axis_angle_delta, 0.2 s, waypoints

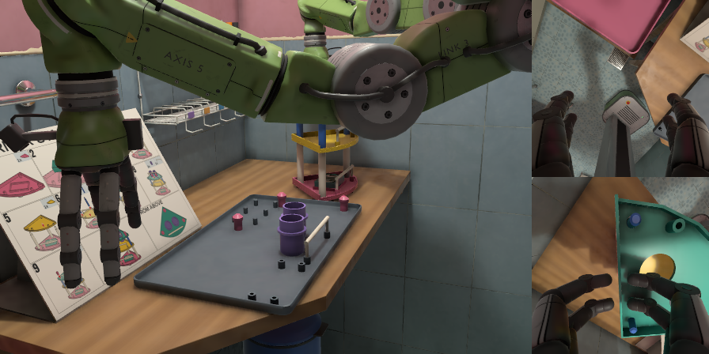R 644 -415 227, -4 3 -100, -85 52 5, 18, tips 18 -17 130, 18 16 130, -18 16 130, -18 -16 130. L 330 451 197, 0 0 -100, 71 -70 0, 126, tips 18 74 147, 18 -74 147, -18 -74 147, -18 74 147. Base. Camera -141 731 409, 63 -73 -27, -77 -64 -4

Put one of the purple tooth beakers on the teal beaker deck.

right position: 0.0 0.0 0.0; rotation: -0.06 -1.00 -0.04 0.7; gripper: 2.1; thumb: 0.0 -0.1 0.0; index: 0.0 0.2 0.0; middle: 0.0 0.2 0.0; ring: 0.0 -0.2 0.0
left position: 0.0 0.1 0.0; rotation: 0.03 0.18 -0.98 0.3
base: 0.1 0.0 0.0
